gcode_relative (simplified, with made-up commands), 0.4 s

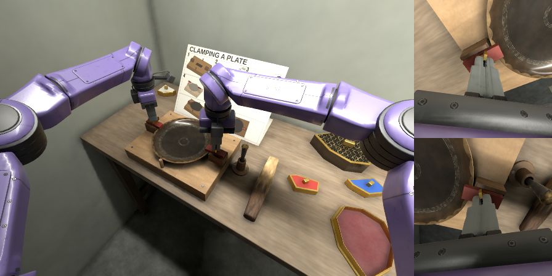R 520 -4 120, -1 0 -100, 1 -100 0, 3. L 645 227 121, 0 0 -100, -93 -38 -1, 3. Base. Head 3 46. Camera 130 5 552, 70 3 -72, 5 -100 0

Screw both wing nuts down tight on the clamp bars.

T1 G91 G1 X0.7 Y0.0 Z0.0 A0.0 B0.1 C10.2 S48.1
T2 G91 G1 X0.0 Y0.1 Z-0.1 A0.0 B0.0 C10.3 S44.6
